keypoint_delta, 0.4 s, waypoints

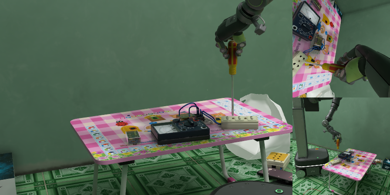R 236 245 1380, 28 83 49, -92 8 38, 16, tips 16 36 112, 25 66 113, 2 69 115, -12 46 59, -26 43 54. Camera 766, -1 26 97, 100 5 0

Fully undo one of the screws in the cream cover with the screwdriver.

R466499542539501420587499430t507533481i498484495m504478490r500500501l500500500
